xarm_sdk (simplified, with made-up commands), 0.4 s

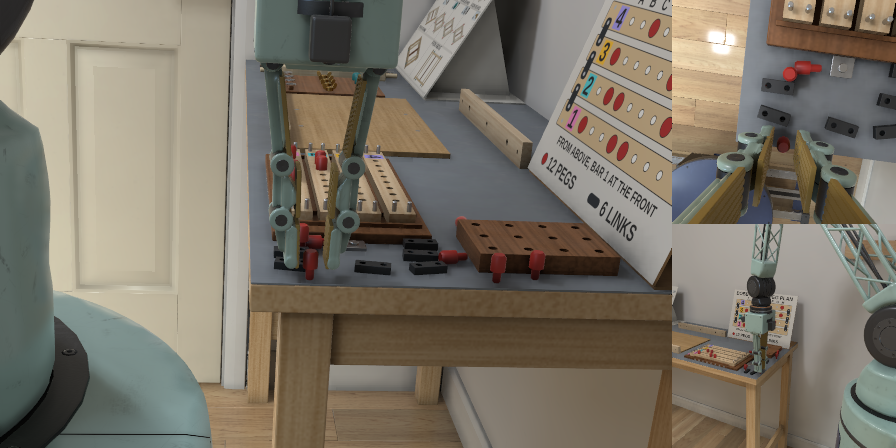R 527 -226 39, 0 0 -100, -1 -100 0, 24. Camera -285 -147 327, 94 -12 -32, -10 -99 6
arm.set_servo_cartesian([527.3, -226.0, 39.3, -180.0, 0.2, -0.4])
arm.set_gripper_position(115)

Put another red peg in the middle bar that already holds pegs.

arm.set_servo_cartesian([526.5, -225.9, 38.5, -180.0, 0.1, -0.4])
arm.set_gripper_position(0)
